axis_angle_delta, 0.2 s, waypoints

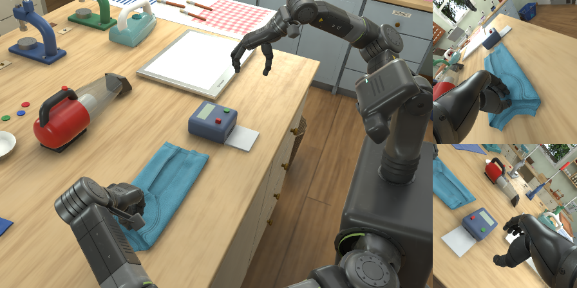R 481 -301 1072, 0 0 -100, 95 31 0, 65, tips 15 7 124, 21 87 126, 4 87 125, -12 88 122, -28 90 109. L 552 213 904, 0 -8 -100, -4 100 -8, 11, tips 14 -34 125, 21 -60 126, 3 -60 126, -13 -64 122, -30 -65 111. Camera 185 659 1649, 28 -70 -66, -90 -43 7

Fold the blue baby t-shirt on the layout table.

right position: 0.0 0.0 0.0; thumb: 0.0 0.0 0.0; index: 0.0 0.0 0.0; middle: 0.0 0.0 0.0; ring: 0.0 0.0 0.0; little: 0.0 0.0 0.0
left position: 0.0 0.4 0.4; rotation: -0.98 0.03 0.18 0.7; gripper: 4.0; thumb: 0.1 1.5 -0.1; index: 0.1 -1.4 -0.1; middle: 0.0 -1.2 -0.1; ring: 0.1 -1.0 -0.1; little: 0.2 -0.9 -0.1
